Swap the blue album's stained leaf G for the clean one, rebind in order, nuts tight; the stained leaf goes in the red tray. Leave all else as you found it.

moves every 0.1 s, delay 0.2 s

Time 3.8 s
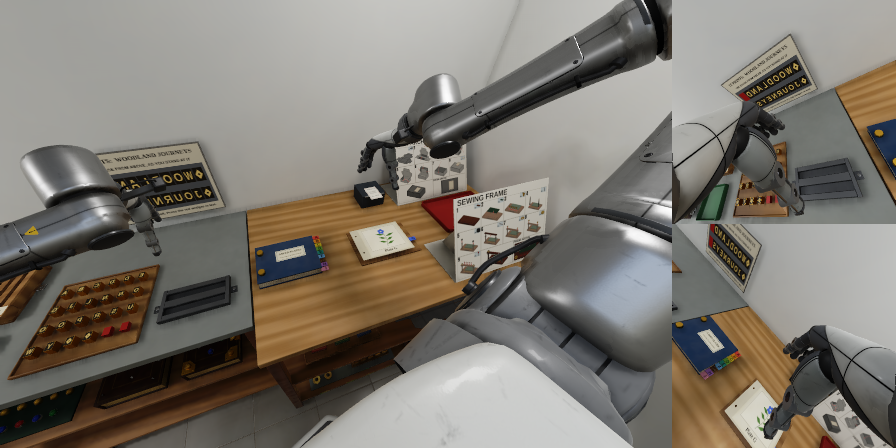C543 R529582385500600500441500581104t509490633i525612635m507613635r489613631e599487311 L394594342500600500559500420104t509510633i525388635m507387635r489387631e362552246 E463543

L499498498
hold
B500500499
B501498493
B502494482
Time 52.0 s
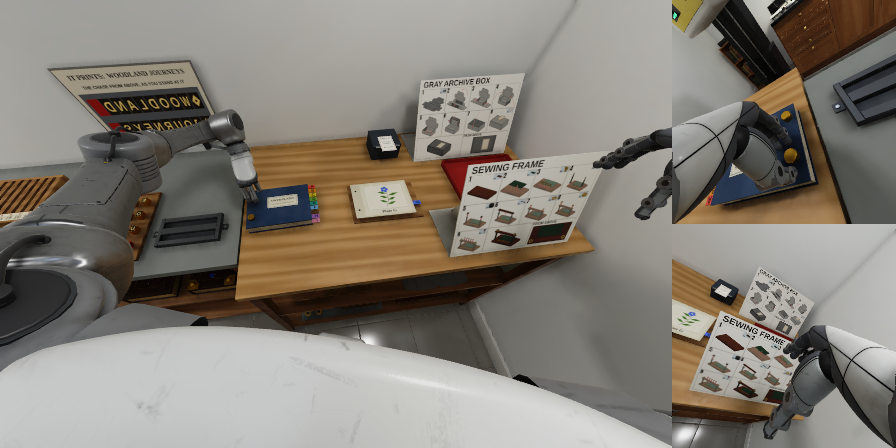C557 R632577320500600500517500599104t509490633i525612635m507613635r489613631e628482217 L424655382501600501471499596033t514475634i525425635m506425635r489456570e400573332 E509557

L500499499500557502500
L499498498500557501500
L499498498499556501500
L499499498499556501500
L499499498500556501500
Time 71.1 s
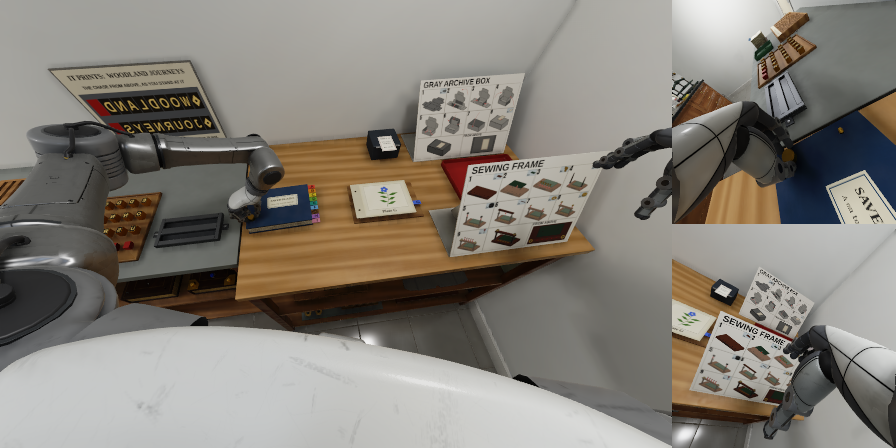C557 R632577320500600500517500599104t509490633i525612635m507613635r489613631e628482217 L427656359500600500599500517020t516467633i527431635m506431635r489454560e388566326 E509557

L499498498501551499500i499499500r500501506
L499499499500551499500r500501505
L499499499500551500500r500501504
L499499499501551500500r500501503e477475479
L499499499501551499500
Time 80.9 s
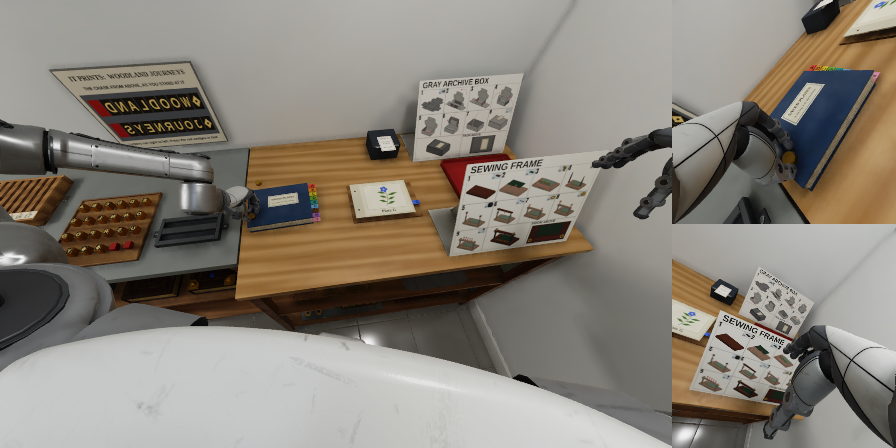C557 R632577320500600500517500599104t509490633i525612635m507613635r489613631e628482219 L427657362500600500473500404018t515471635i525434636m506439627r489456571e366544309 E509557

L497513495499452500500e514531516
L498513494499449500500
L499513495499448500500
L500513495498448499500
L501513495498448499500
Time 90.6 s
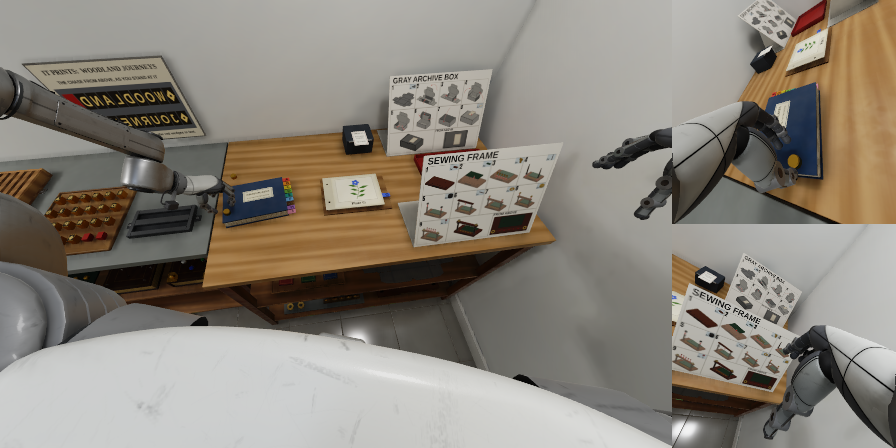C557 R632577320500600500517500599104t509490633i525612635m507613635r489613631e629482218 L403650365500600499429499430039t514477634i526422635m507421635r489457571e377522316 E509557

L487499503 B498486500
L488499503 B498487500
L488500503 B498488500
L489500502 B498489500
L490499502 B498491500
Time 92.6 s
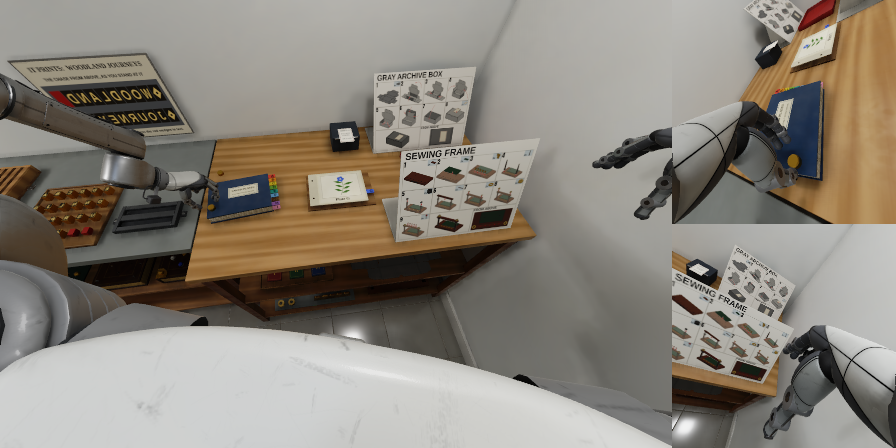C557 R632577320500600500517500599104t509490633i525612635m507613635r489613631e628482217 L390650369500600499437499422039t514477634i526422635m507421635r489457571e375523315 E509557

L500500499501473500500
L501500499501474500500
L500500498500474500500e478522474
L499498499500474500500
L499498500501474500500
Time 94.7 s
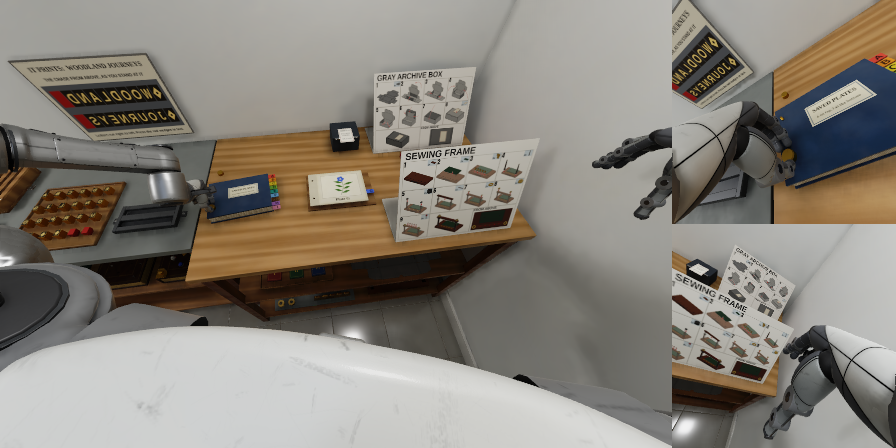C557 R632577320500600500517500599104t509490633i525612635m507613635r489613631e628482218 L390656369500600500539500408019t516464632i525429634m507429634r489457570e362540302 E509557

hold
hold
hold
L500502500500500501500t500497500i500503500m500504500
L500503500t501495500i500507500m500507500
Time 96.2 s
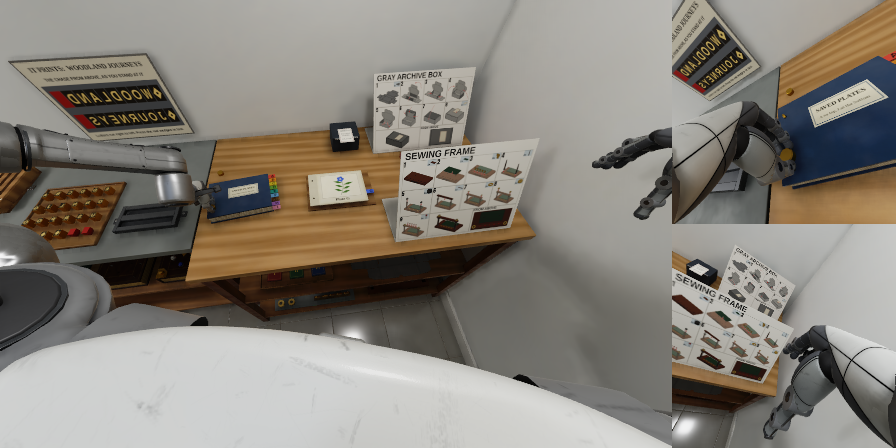C557 R632577320500600500517500599104t509490633i525612635m507613635r489613631e628482218 L390658370500600501557501418014t516465633i526434635m506434635r489456569e364542306 E509557

L500501499499467500500t504463481m501521489r500500497
L499500498499467500500t503465483i497519492m504518490r500500497
L499500498500467500500t502468486i496516494m502517492r500499497
L501500500500467500500t501473489i495513495m497515493r500499497
L500500499500467500500t501479493i497510497m498512495r500499497
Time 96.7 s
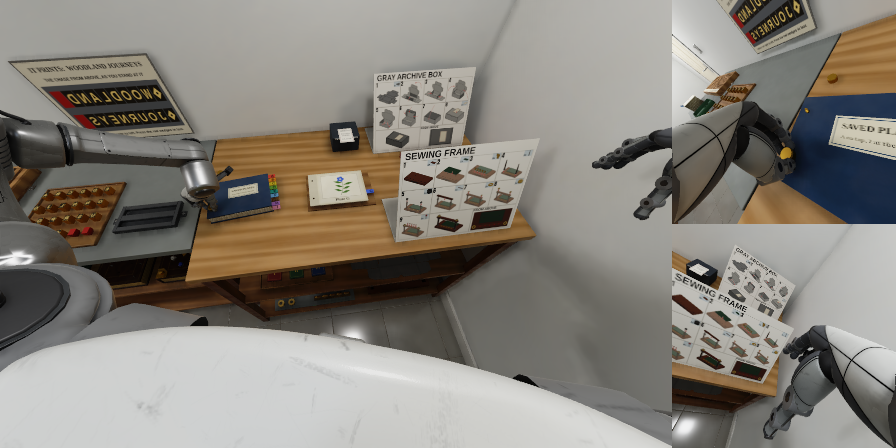C557 R632577320500600500517500599104t509490633i525612635m507613635r489613631e628482218 L390658370499600501591501459013t516464633i528436635m508434635r489456565e369547312 E509557

L500500498500467500500t500484495i498508498m500510496
L500500498500467500500t499486496i498507498r500499498
L500501498500467499500t499487496m501509497
L500501498500467499500t499487496i497506498r500498499
L500501498500466500500t499486495i497507497
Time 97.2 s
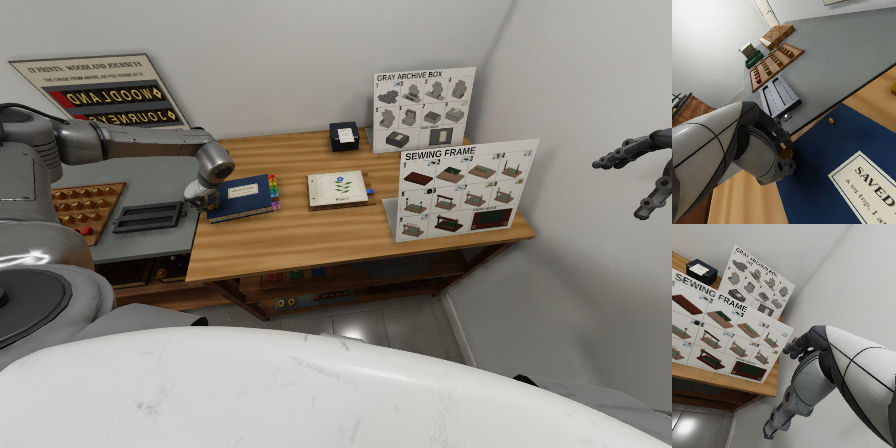C557 R632577320500600500517500599104t509490633i525612635m507613635r489613631e628482217 L390657370499600500598501519014t516465634i527435635m506434635r489455561e376554319 E509557

L500501499500460500500t499484495m500509496
L500501499500453499500t500483494i498509497m500510496
L500501499501449499500t500477491i497512496m499514494
L500501499501448500500t501473489i497514495m499515493
L500501499500448500500t501473489m499516493
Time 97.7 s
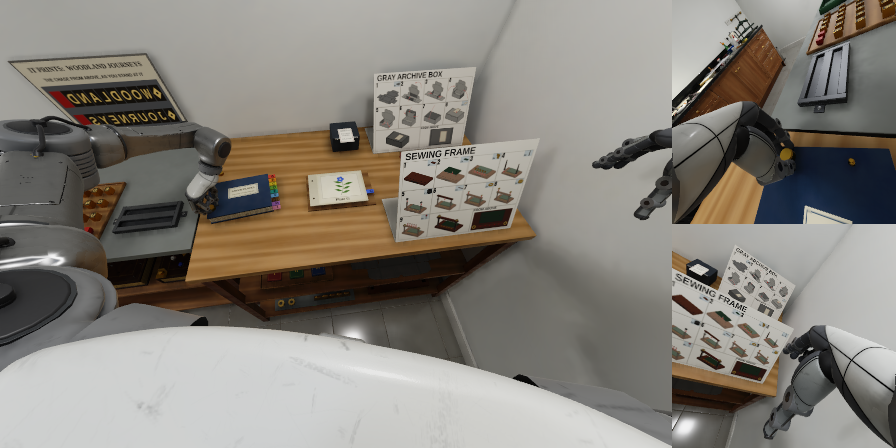C557 R632577320500600500517500599104t509490633i525612635m507613635r489613631e628482217 L390657370500600500558500581015t516465634i526435635m507434635r489453560e381562322 E509557

L500501499501448500500t501473489
L500500499501449500500t501474489
L500500499501448499500t500475490m500514493
L500500499502448499500t500477491i497512496m500513494
L500500499502448500500t500478492i497511496
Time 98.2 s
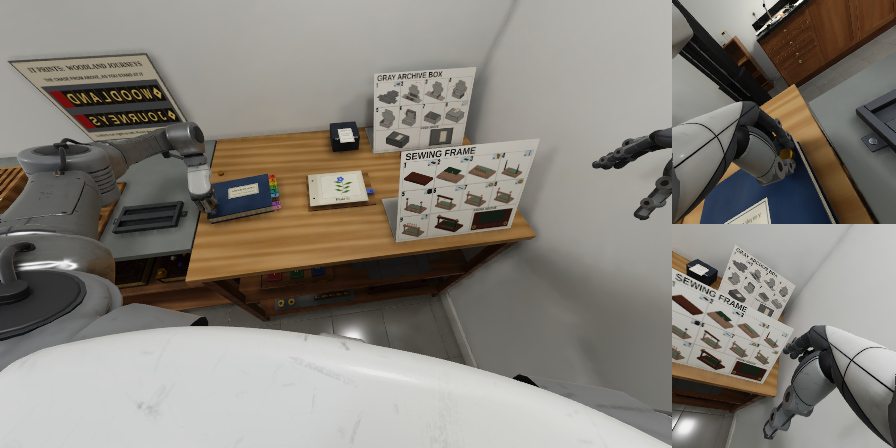C557 R632577320500600500517500599104t509490633i525612635m507613635r489613631e628482218 L389658370499600499467500594013t516464633i526436635m506434635r489453560e383572321 E509557

L500500499501448500500t499479492i497510496m501512495e471502468
L499501499501448499500t499482494i497508497m501511496
L499501499502448499500t499481493i498509497
L499500499502448500500t499478492i498510497m500512495
L499500499501448500500t499478492
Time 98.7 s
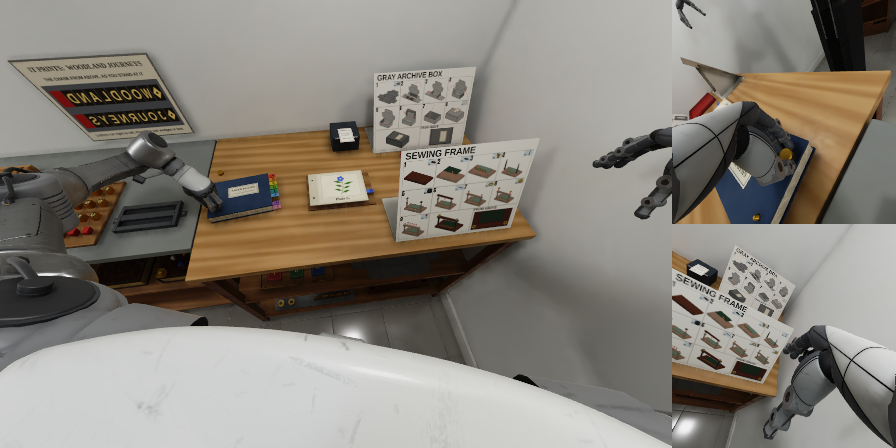C557 R632577320500600500516500599104t509490633i525612635m507613635r489613631e628482218 L389657370499600499401500517014t516465634i526436635m507434635r489453560e365574301 E509557

L499501499501448500500t499477492
L499500499501448500500t499478492
L499500498502451500500t499479492m499512495
L499500499502469500500t499480493i497509497
L499500499t499480493m499511495
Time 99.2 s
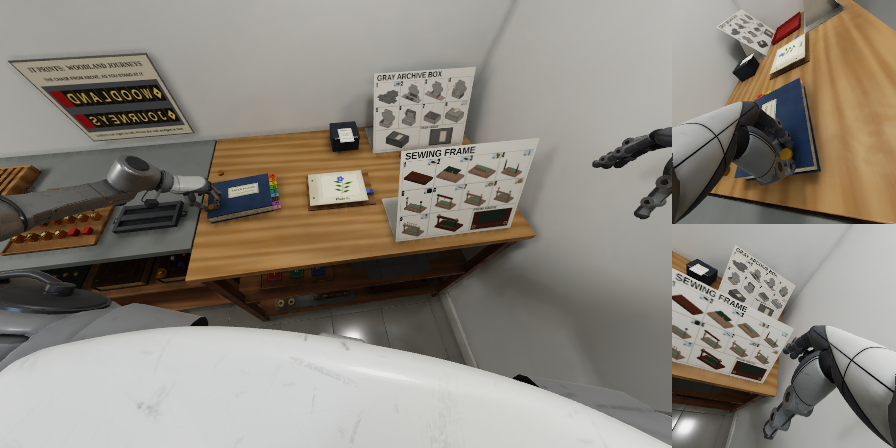C557 R632577320500600500517500599104t509490633i525612635m507613635r489613631e628482219 L389657370500600499423499436014t516465634i527436635m507434635r489453560e355567285 E509557

Lt499480493m500512495
Lt499480493
Lt499485495i498507497m500509496
L499499499500501501500t499495499i499502499m500503499
L499497499500503502500t500501500i500499500m499500500
L499497499500504501500m500499500
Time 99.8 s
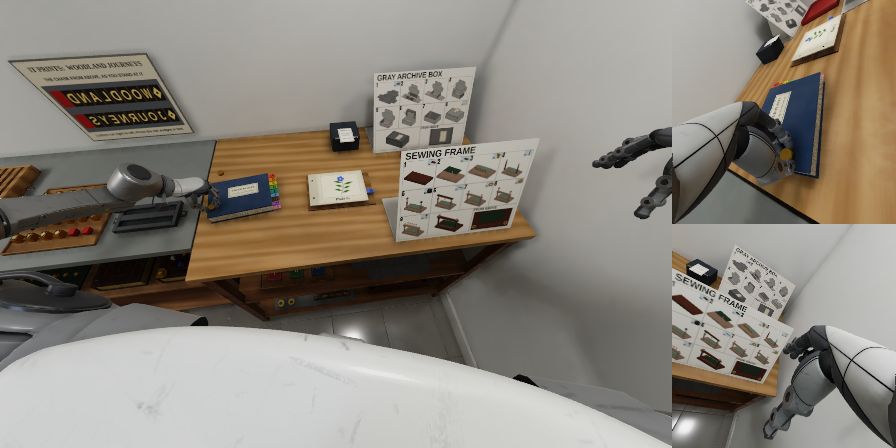C557 R632577320500600500517500599104t509490633i525612635m507613635r489613631e628482218 L390657370500600500436501423014t516465633i527436635m507434635r489453560e353562281 E509557

L499497499500507500500t500501500
L499496499500526500500i499500500m500499500
L499495499500546501500t500503500i499498500m500498500
L499495499499556500500t499506500i499493499m500494499r500501503
L500496500499558500500t499506500i499492499m500492499r500503506
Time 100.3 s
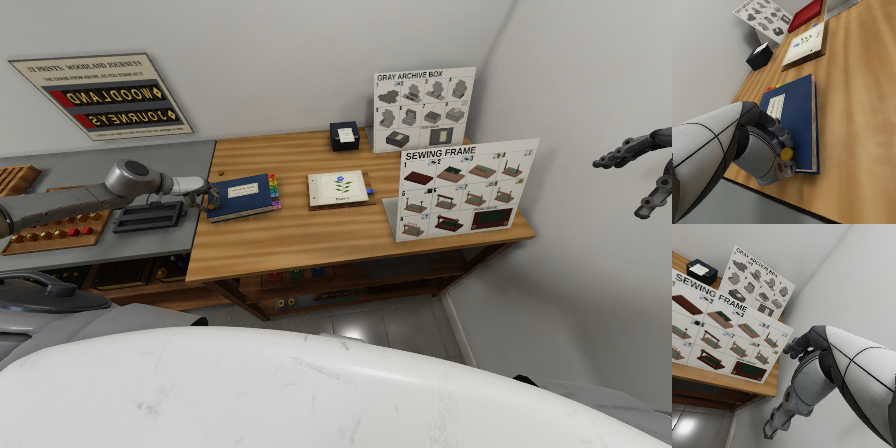C557 R632577320500600500517500599104t509490633i525612635m507613635r489613631e628482218 L389656370499600500416499445019t516467634i527432636m506431636r489453560e355567286 E509557

L501497500499558500500r500503507
L501498500499558501500i499498500m500498500r500502507
L502498500499558502500m500501500r500501505
L502498500498558502500
L502498499498558502500r500500502
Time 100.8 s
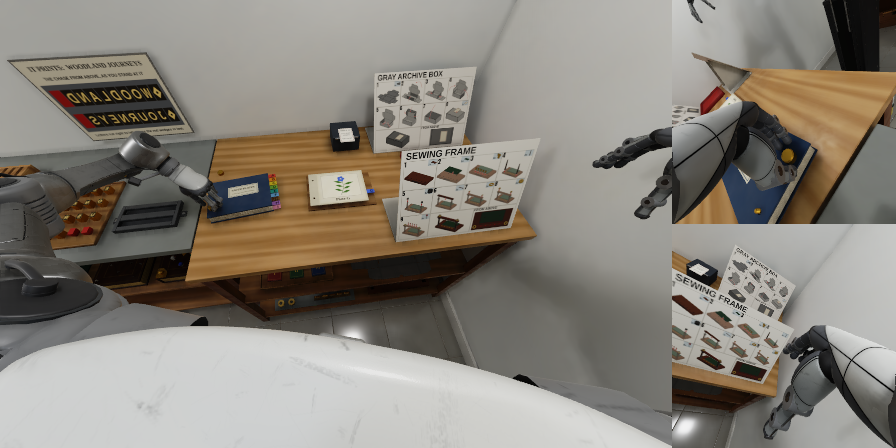C557 R632577320500600500517500599104t509490633i525612635m507613635r489613631e628482218 L389655370500600501407500538033t515473634i526424635m506423635r489456568e368573304 E509557

L502498499499558502500
L501498499499558501500
L500498499499559501500
L500499499499559502500
L500499498499558502500
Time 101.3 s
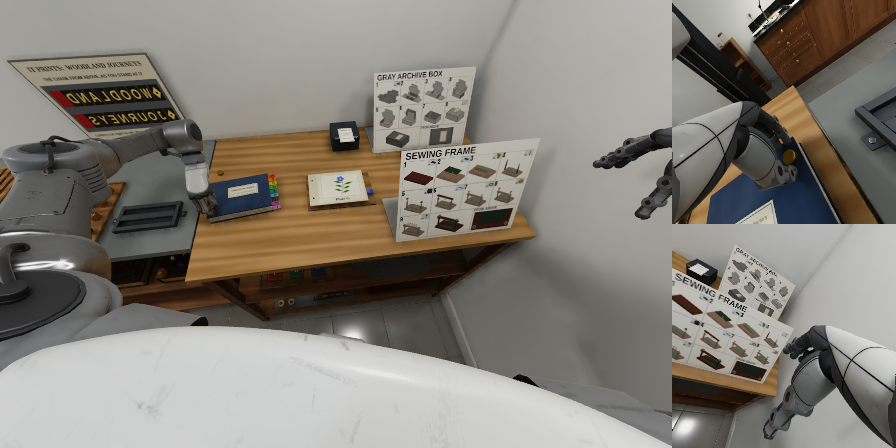C557 R632577320500600500517500599104t509490633i525612635m507613635r489613631e628482217 L389655370501600501500499600033t515473634i525424635m506424635r489457571e382567321 E509557

L501498498499558501500
L501499499500559501500
L500499498500558500500
L500499498500557500500
L500500498500557500500e484477486
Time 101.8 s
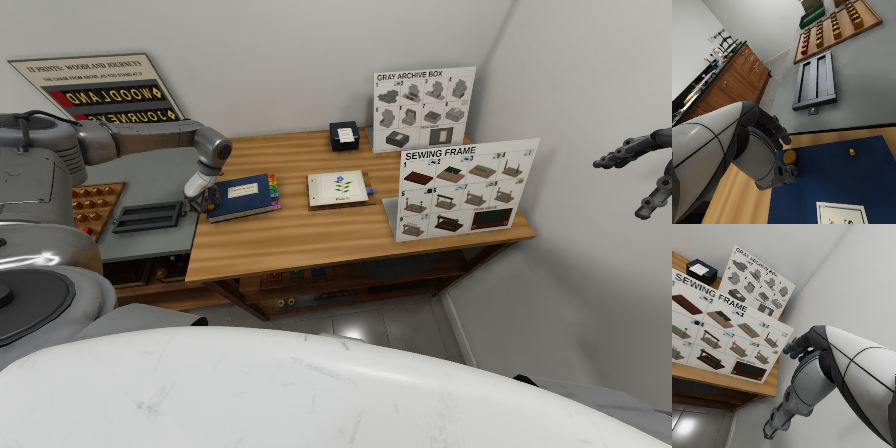C557 R632577320500600500517500599104t509490633i525612635m507613635r489613631e627482217 L389655369499600500584501555033t515473634i525424635m506424635r489457571e378558321 E509557

L500501498500557500500
L500503498499557500500
L500504498500553500500
L499502498501533500500
L499500498501512499500
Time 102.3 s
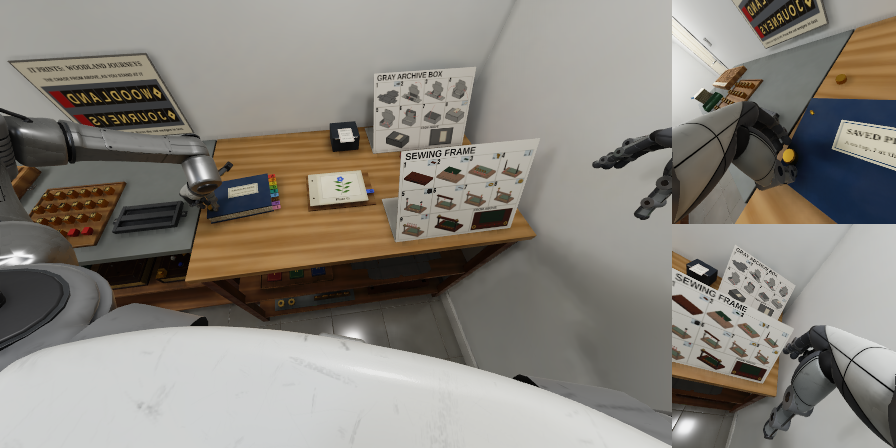C557 R632577320500600500517500599104t509490633i525612635m507613635r489613631e628482218 L390656369499600499588501452033t515473634i525425635m506424635r489457571e368547311 E509557

hold
hold
L500499499500499500500
hold
L500499499m500501500
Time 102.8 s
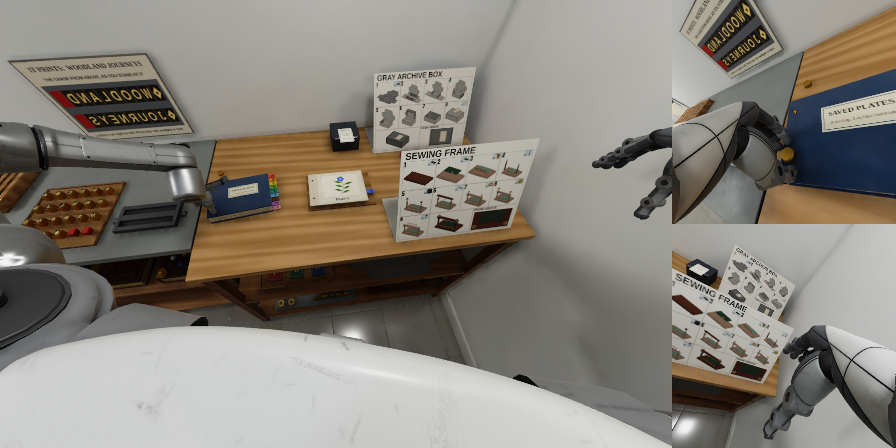C557 R632577320500600500517500599104t509490633i525612635m507613635r489613631e628482218 L390657369499600500569501428033t515473634i525425635m506424635r489457571e365544307 E509557

L501500499t501496500i500504500m500505500
L502501499t501493500i500507500m500508500
L502501499500500499500t501491500i500510500m500505500
Lt500497500i500504500m500505500
Lt500497500i500498500m501500500
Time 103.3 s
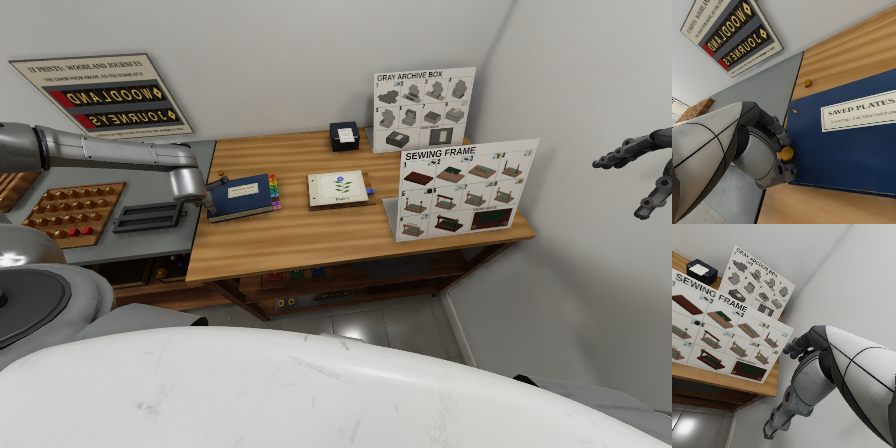C557 R632577320500600500517500599104t509490633i525612635m507613635r489613631e628482218 L390657369499600500570501428026t515471634i525428635m506429635r489457571e365544307 E509557

Lt500501500i500502500m501500500
Lt501482494i499511497m500508496r500500498
L500501499500496500500t504465484i497521493m499518492r500500497
L500501499500477500500t506454474i496527488m498524487r500500497
L501500499500458500500t506456474i496526489m498521488r500500497
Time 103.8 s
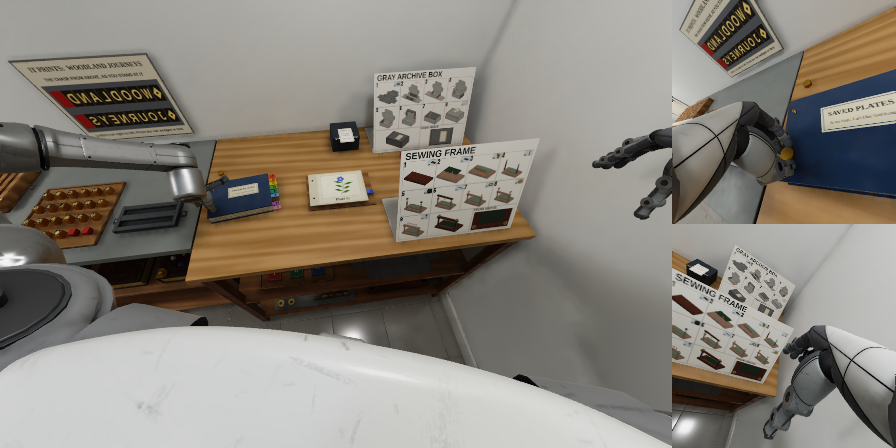C557 R632577320500600500517500599104t509490633i525612635m507613635r489613631e628482218 L390657369500600500570500429016t516464633i526431635m507432635r489457570e365544307 E509557

L502500500500449500500t506455474m498521489r500500497
L501500501499446500500t505458477i494522491m499519491r500500497e524520526
L500500501499446500500t504467484i491520493m502501502r500500497
L499501502500446500500t502477490i489521493m499494504r500499497
L497501501500446500500t500486495i491519494m499490505r500499497
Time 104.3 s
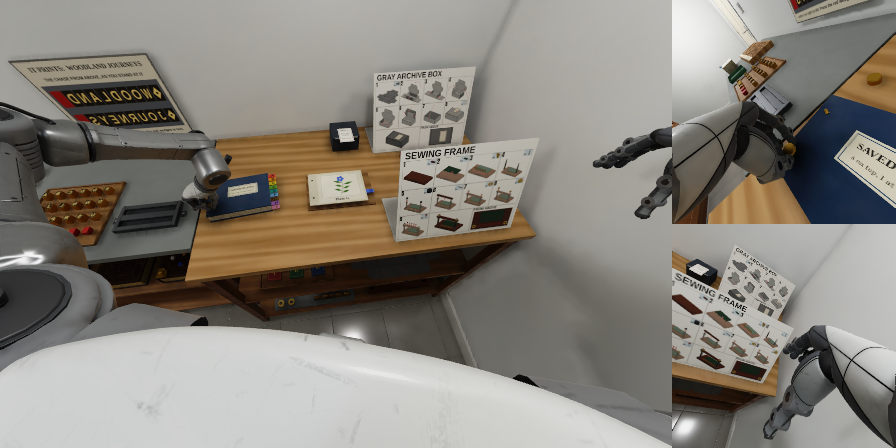C557 R632577320500600500517500599104t509490633i525612635m507613635r489613631e627481218 L390656369500600500600500502003t517457631i533430636m508446629r489457566e372551317 E509557

L496502498500446500500t500494498i493516495m501485506r500499497
L496502496500446500500t499498499i494514496m501483507
L497502495500446500500t499499500i496511497m501484507r500499498
L496502497500446500500t500495499i498513496r500498499
L498501498500446500500t502484495i499511497m500508497r500499500
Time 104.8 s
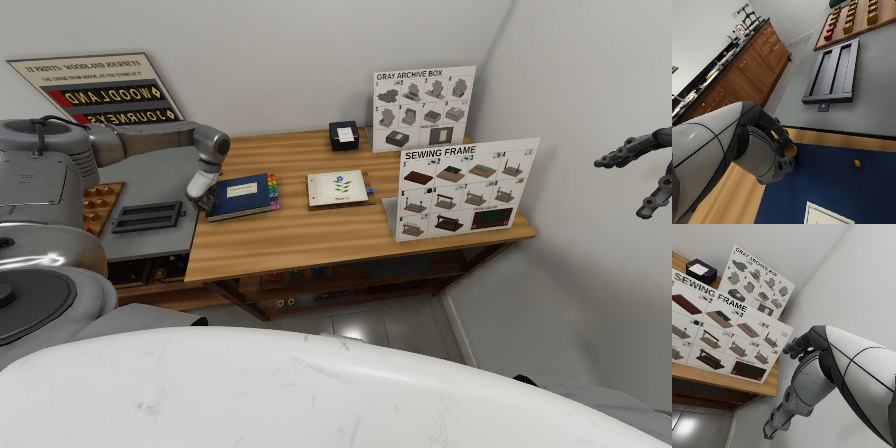C557 R632576320500600500517500599104t509490633i525612635m507613635r489613631e627481217 L390656370499600500553500585014t516463633i526430636m507436634r489455561e381562322 E509557

L498500498500446500500t504470488i498513495m499515493
L497500497500445500500t505462482i497516493m499517491
L496500496500445500500t504466485i497516494m499508496
L496500496501446500500t504468486i496521493m500502500r500499500
L497500496501446499500t504468485i496523491m500498502r500499499
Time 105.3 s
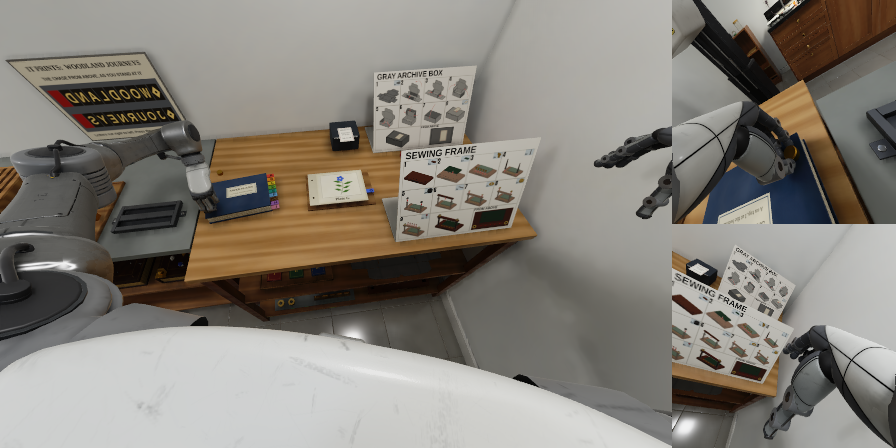C558 R632576320500600500517500599104t509490633i525612635m507613635r489613631e627481217 L390657370499600499457500590008t516463633i526432635m506446628r489454561e381572319 E509557

L498500496501446499500t503470487i497520493m501496504
L499500496501446500500t502476490i498517494m501493504
L500500496501446500500t501482494i498514496m501490506
L501500496501446500500t501487496i497512497m501488506
L502500496501445499500t501491497i497510497
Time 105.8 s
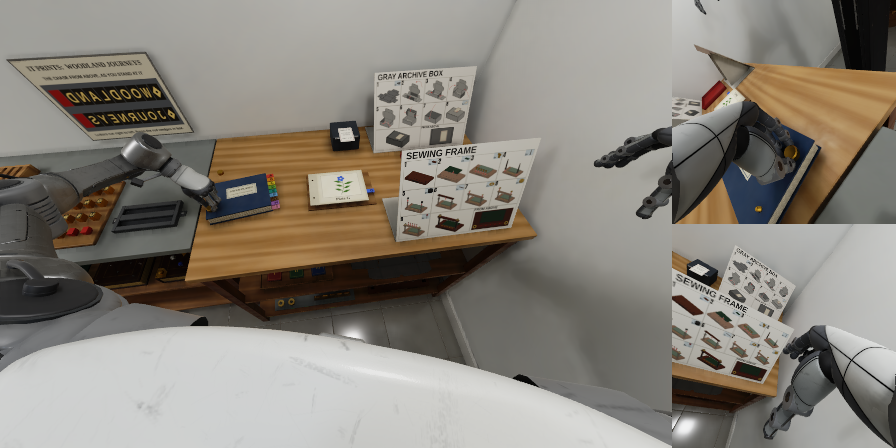C557 R632576320500600500517500599104t509490633i525612635m507613635r489613631e627481218 L389656370499600499401499513008t516463633i527432636m506446630r489453560e367574302 E509557

L502500497502445499500t501492498i498506498m500498500
L502500497502450500500t501493498i499503499m500500499r500500501
L503499497501468499500t502487497i499504499m500502499r500501501
L503499498501488499500t502478493i499507498m499505498r500501502
Lt503469488i498512496m499509496
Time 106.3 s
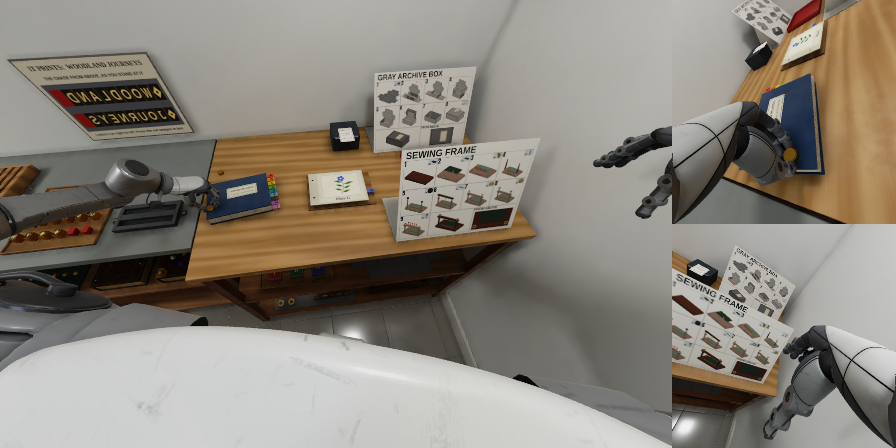C557 R632576320500600500517500599104t509490633i525612635m507613635r489613631e628481219 L389657370499600500431499427016t516468634i525434635m507436634r489453560e354564282 E509557

Lt504467487i498514495m499509496r499500500
Lt502476491i498511496m500504498r500500499
L503498499500502500500t501492498i499504499m500498501
L503497500500504500500t500501500i499500500m500495502r501500500
L503496500500504500500t500502500i500499500
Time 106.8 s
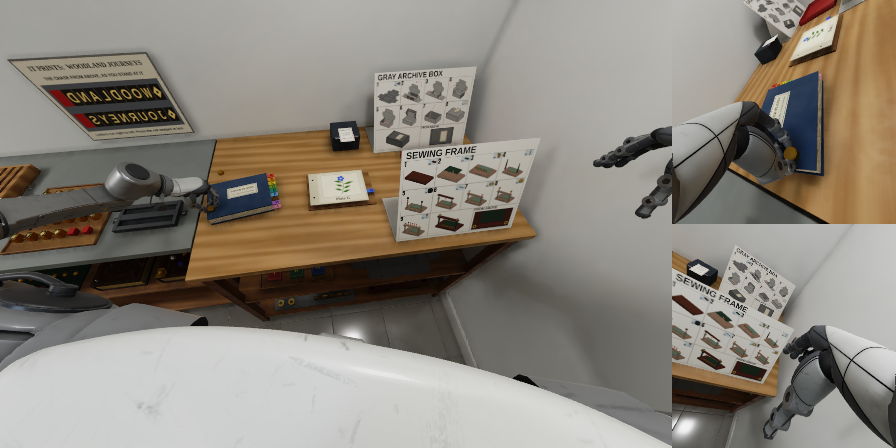C557 R632576320500600500517500599104t509490633i525612635m507613635r489613631e628481218 L389657369500600500434500425011t516465634i525433635m506443631r489454561e353563281 E509557

L503496499500507500500t500501500m500496501
L503496500500526500500t500500499i501499500
L503496500500546500500t500501499i500497500m500496500
L502495501500555500500t499504499i500493500m500491501r500501503
L502496501500558500500t499506500m501489502r500501506
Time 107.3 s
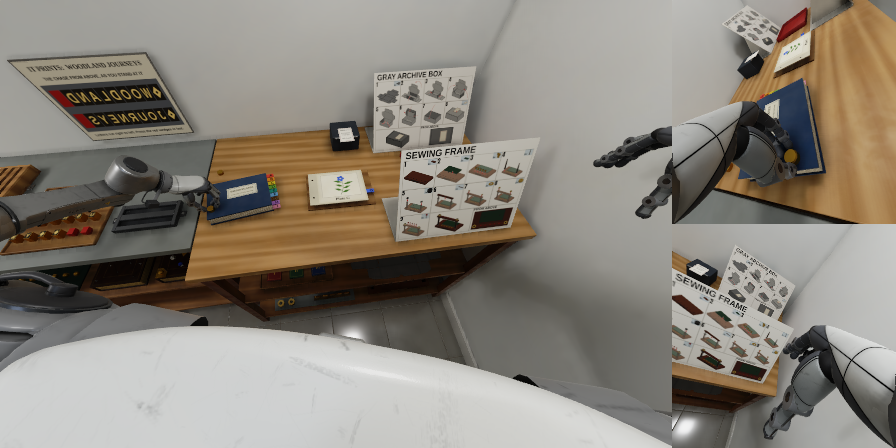C557 R632576320500600500517500599104t509490633i525612635m507613635r489613631e627481219 L390656369500600500415500447019t515470634i526432635m506438633r490454561e354565283 E509557

L501497501499558500500t499503500m501491502r500502507
L501497500499558501500i500498500r500501506
L502497499499558501500m500498501r500501504
L502497499499558502500m500499500
L501498499499558502500m500499500
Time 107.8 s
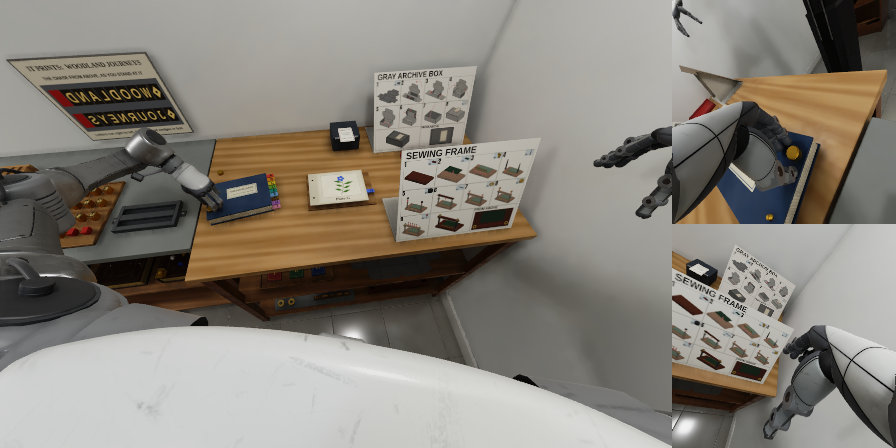C557 R632576320500600500517500599104t509490633i525612635m507613635r489613631e627481218 L390655370501600501413500549033t514474634i525425635m507426635r490456569e368574304 E509557

L501498499499558502500
L501498499499558501500r500500501
L500498499499558501500
L500498499500558501500
L500498499500558501500
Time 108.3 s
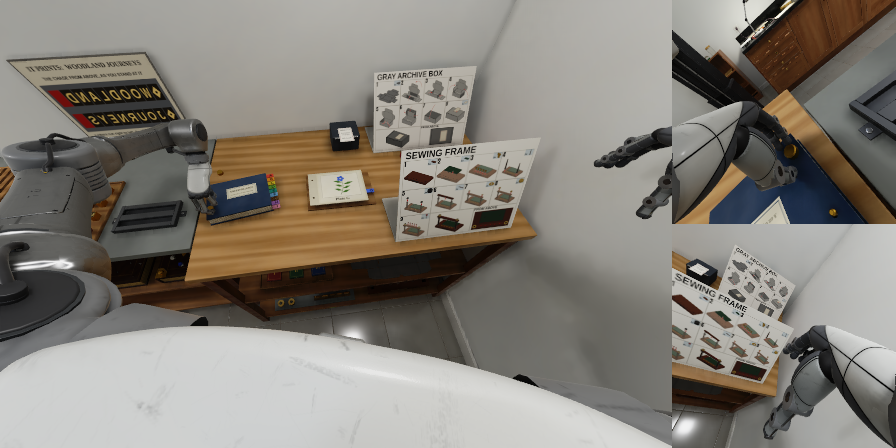C557 R632576320500600500517500599104t509490633i525612635m507613635r489613631e627481218 L391655370501600501513499599034t515474634i525424635m507425635r490456571e382568321 E509557

L500499499500558501500i500502500
L500499498500558501500i500501500e491476496
L500499498500557501500
L500499498500557501500
L500501498500557501500
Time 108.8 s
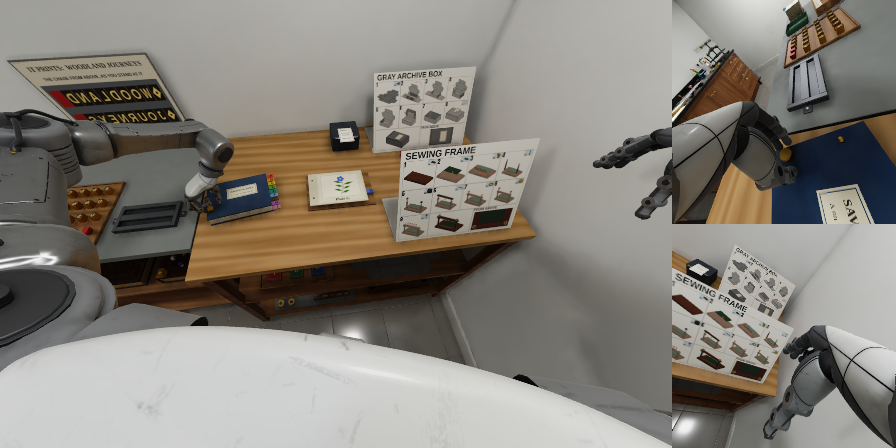C557 R632577320500600500517500599104t509490633i525612635m507613635r489613631e628482218 L391655369500600500590499544033t515474634i525425635m507425635r490456571e378559320 E509557

L500501498500557500500
L500502498500556499500
L499503498501553499500
L499502498501533500500
hold
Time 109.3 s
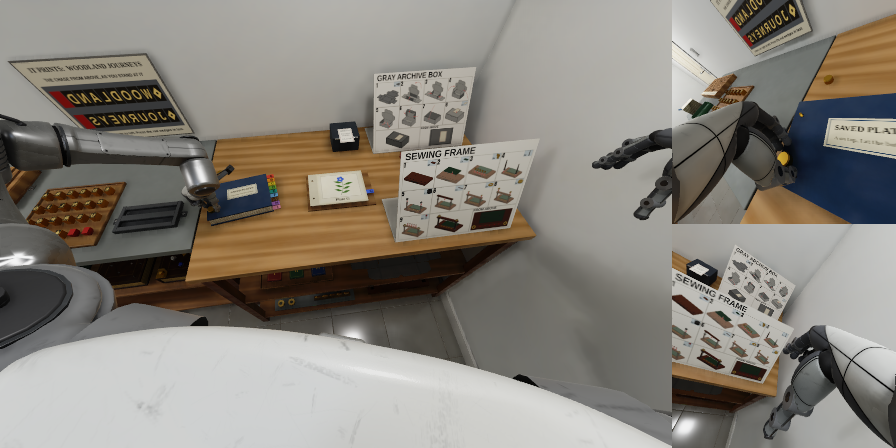C557 R632577320500600500517500599104t509490633i525612635m507613635r489613631e628482218 L391656369500600499582500443033t515474634i525425635m507425635r490456571e368548311 E509557

hold
hold
hold
L499499498500500500500
hold
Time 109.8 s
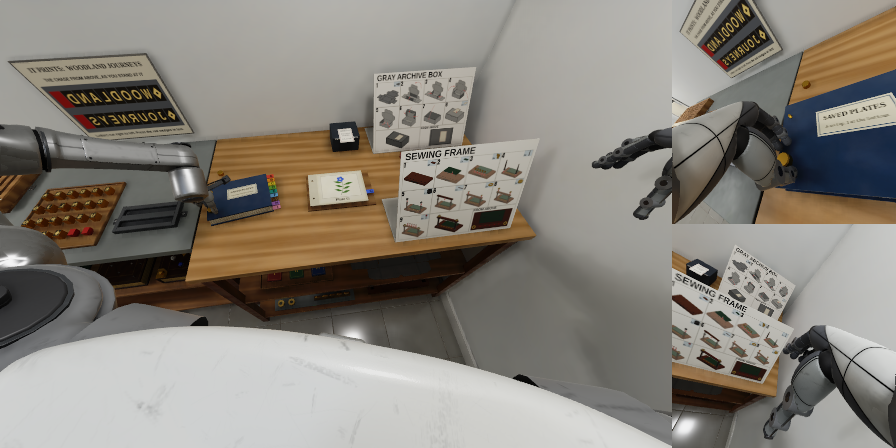C557 R632577320500600500517500599104t509490633i525612635m507613635r489613631e628482218 L391657369500600500570500428033t515474634i525425635m507425635r490456571e365545306 E509557

hold
L500501497500500499500t500499500i500501500m500501500
L500502496t501496500i500505500m500505500
L500502497t501492500i500508500m500508500
L500501497t501491500i500505500m500505500
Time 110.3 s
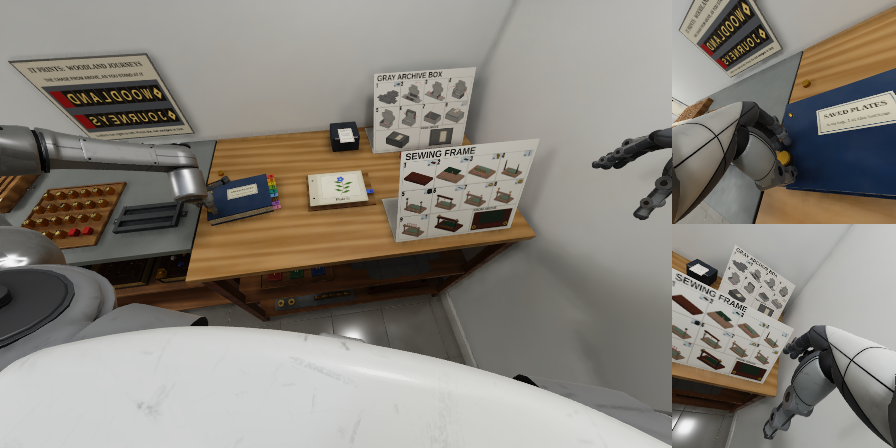C557 R632577320500600500517500599104t509490633i525612635m507613635r489613631e628482218 L391657369500600500569500428032t515474634i525426635m507425635r490456571e365545306 E509557

Lt500497500i500506499m500505500
Lt500494498i499505498m500504498
Lt502476491i498514496m499514494r500500497
L500501499500496500500t505459480i497520492m499522489
L500500499500478500500t506456475i497520491m498524487r500500497e510507514
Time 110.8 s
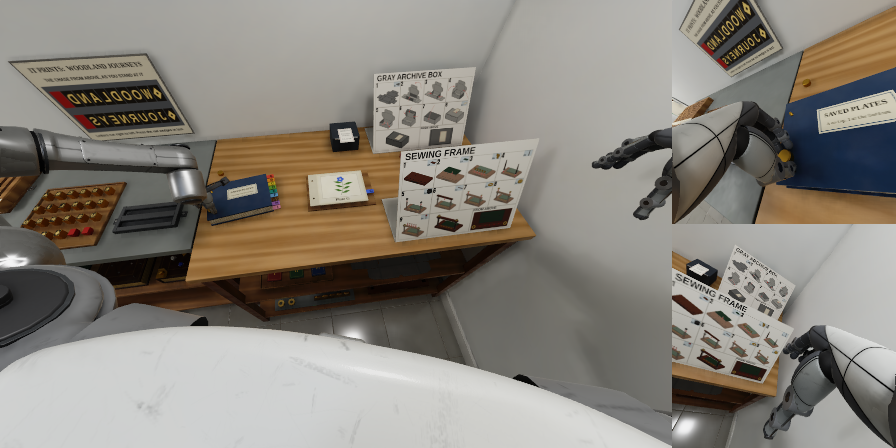C557 R632577320500600500517500599104t509490633i525612635m507613635r489613631e628482218 L391657368500600500569500428018t516467634i525434634m507431635r490456571e364545306 E509557

L500500500500458500500t506456475i497519491m498526487r500500497
L501500500500448500500t506456475r500500497
L502499500500447500500t506457476i496517493m494525488r500500497
L501499499500446499500t505462480i496513494m498523490r500500497
L501499498500446499500t503468485i497510496m501521492r500499497
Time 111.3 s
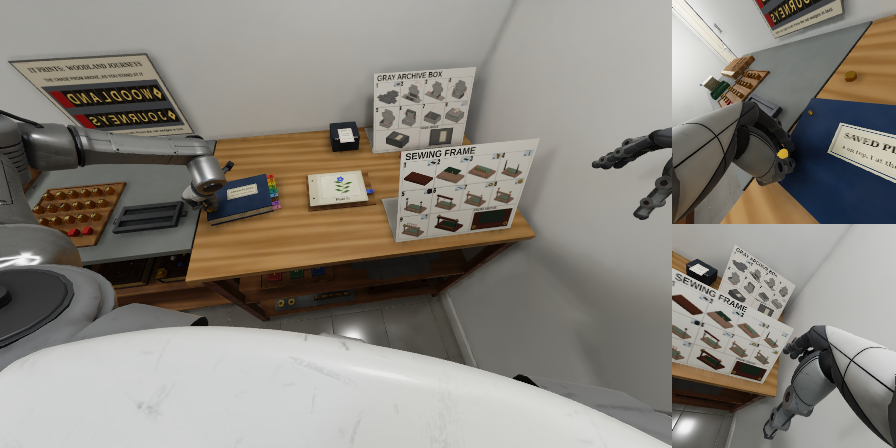C557 R632577320500600500517500599104t509490633i525612635m507613635r489613631e628482218 L391658368500600501598500482010t517462633i526440633m507432634r490456566e370551313 E509557

L501499498500447499500t501476490i499507497m503517494r500499497
L501499499500447499500t501480493i499505499m499515495r500499497
L502500500500446499500t500482493i499504498
L502500500501446499500t500483494i499504498m499514495r499499498
L502500500501447499500t500486495m500514495
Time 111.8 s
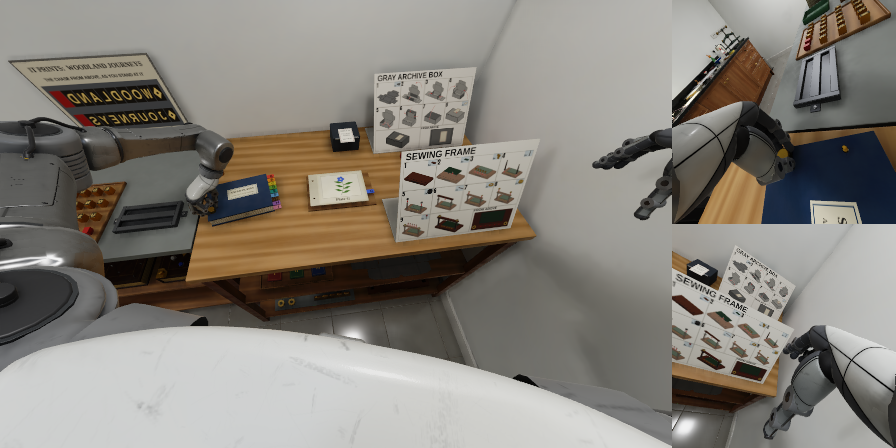C557 R632577320500600500517500599104t509490633i525612635m507613635r489613631e628482217 L390657368500600500568500573012t517462633i526439634m507430635r490455561e380562321 E509557

L503500501501447499500t500480492i498508497m500518493r499498499
L502500501501447499500t502472488i497512495m499524489r500499500
L502500501501447500500t502470486i497513494m498525488
L501500501502446500500t502469485i497512495
L501499501502446500500t501472487i498507497
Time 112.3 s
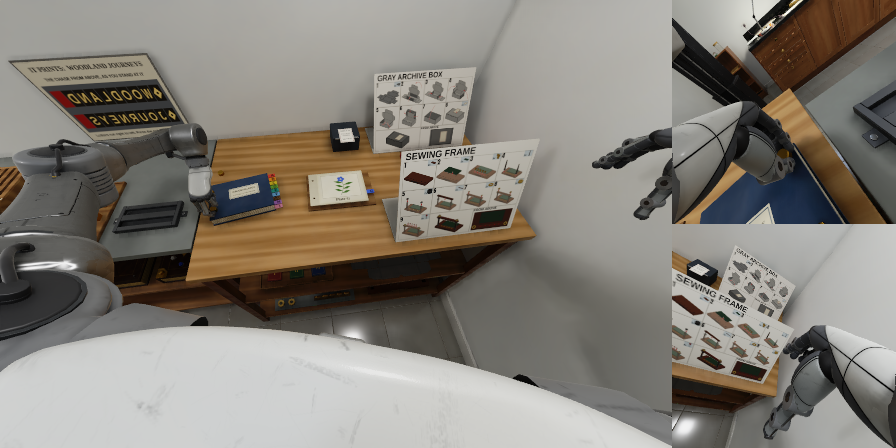C557 R632577320500600500517500599104t509490633i525612635m507613635r489613631e628482218 L390658368500600499476501597009t517462633i525442633m507430635r489453560e382572320 E509557

L500499500501446500500t501470485i499504499m507526488
L499499500501447500500t501469485m507525489
L498499500502447500500t500471486i500503499m506523490e466494458
L498499499501446501500t499476489i500499501m504522491
L498500499501446501500t497483493i500496502m505520492
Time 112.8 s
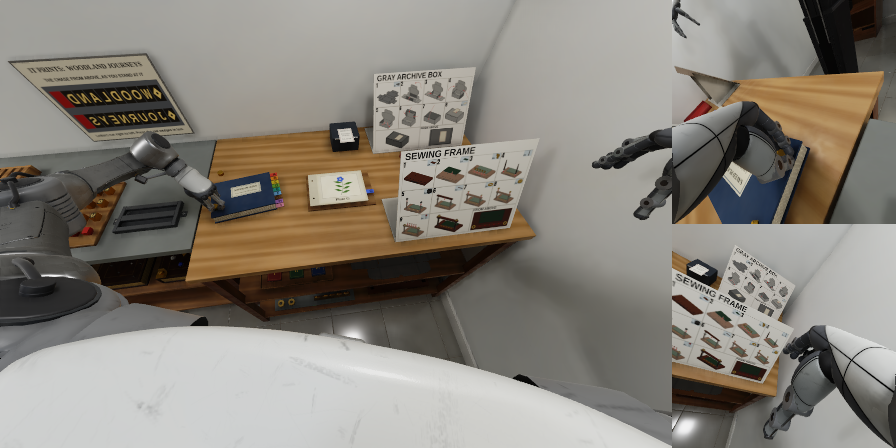C557 R632577320500600500517500599104t509490633i525612635m507613635r489613631e628482218 L391658369501600499405501532004t517458632i524447631m502430635r489453560e370577306 E509557

L497500499501446500500t495490496i501494503m506517494
L498501498501446500500t494495498i501490504m501516495
L497501499501450501500t494499499i502488504m499514496
L497501499501469501500t499499500
L497501498501489500500t499499500i500501499m499511497
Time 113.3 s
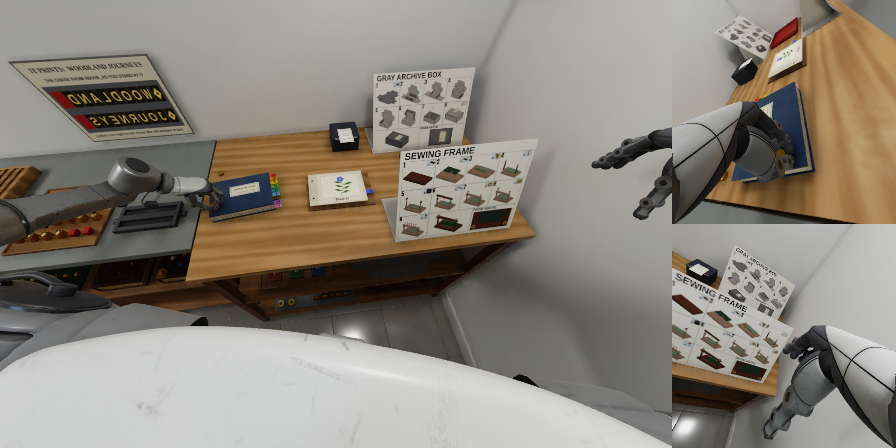C557 R632577320500600500517500599104t509490633i525612635m507613635r489613631e628482219 L391657369501600500422501438008t517459632i525440634m508429636r489453560e354568284 E509557

Lt500493498i499506498m499512495
L497500498t501488496i498508497m499514494
Lt501491497i499504499m499511496
L497499498500502502500t500498500i500498501m500504499
L498498498500503503500t500502501i501494502m499500500
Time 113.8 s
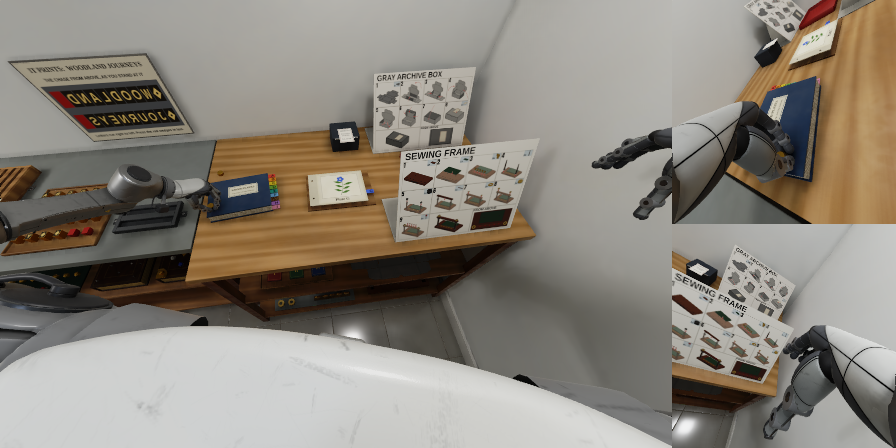C557 R632577320500600500517500599104t509490633i525612635m507613635r489613631e628482218 L391657368502600500435501424006t517459632i524442633m508431636r489453560e352564280 E509557

L498498498500504503500t499503500m500500499
L498498499500508501500i501496500m500500499
L497497499500527501500t500503500i501497500
L496497498500546501500t499504500i500496500m500500499
L497496499499555500500t499508501i500492501m499497499r500501503
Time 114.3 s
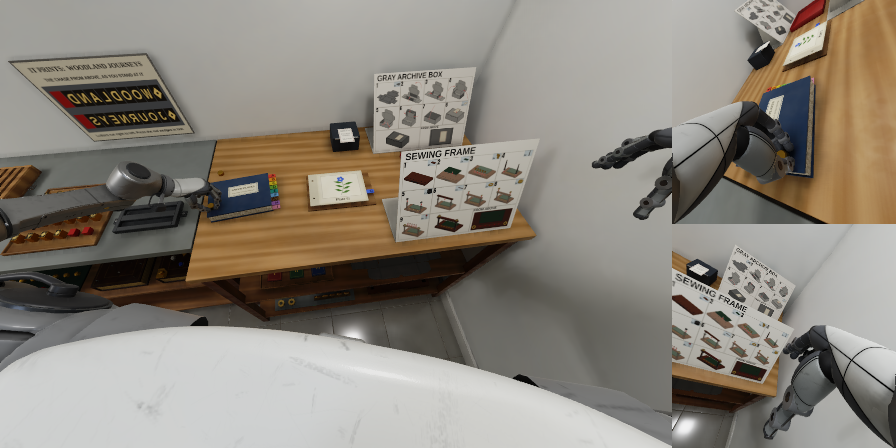C557 R632577320500600500517500599104t509490633i525612635m507613635r489613631e628482218 L390657368499600500426499433013t517461633i525437634m508427637r489453560e353563281 E509557

L500496500499558500500t498509501i500491501m499496499r500501506
L501497500499558501500t499508501m499497499r500501506
L501498500499558501500t499505501i500496500m499500500r500501506
L502498500499558501500r500501505
L502498500499558502500t500502500m500501500r500502504
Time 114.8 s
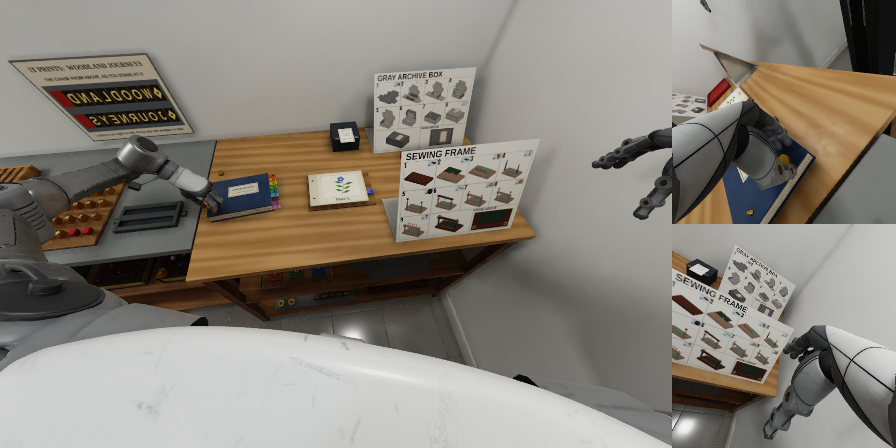C557 R632577320500600500517500599104t509490633i525612635m507613635r489613631e629482218 L389656368500600501404499528030t515471634i526426635m507423635r489455566e364573298 E509557

L501498499499558502500
L502498499498558502500
L502498499498558502500
L502498499499558501500t501497500
L501498499499558501500t501496500
